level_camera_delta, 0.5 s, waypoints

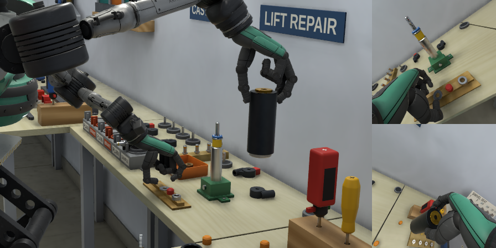R 149 210 1120, 2 100 -1, 98 -1 18, 44, tips 15 17 124, 23 76 126, 6 77 125, -10 43 56, -22 41 51. L -44 506 1461, 9 99 -7, -91 5 -42, 20, tips 17 -22 107, 17 -71 108, 6 -44 74, -10 -41 66, -22 -39 59. Camera 535, 0 23 97, 100 -2 0

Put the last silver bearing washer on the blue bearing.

R500498500500500500485t501525494i498489498m500486495r500500500l501499501 L501519500500500500501t500500500i500500500m500500500r500500500l500501499
